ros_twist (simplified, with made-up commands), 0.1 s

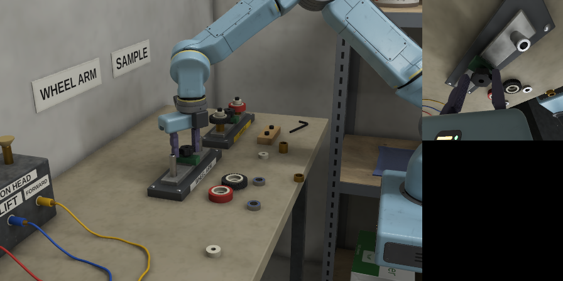R 596 145 917, 1 0 -100, -59 -81 0, 42. Camera 191 1119 1337, 33 -87 -36, -94 -34 -3

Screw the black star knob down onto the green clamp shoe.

twist: {linear: {x: 0.006, y: 0.004, z: -0.008}, angular: {x: -0.02, y: 0.02, z: 0.07}}
gripper: {position: 0.002}
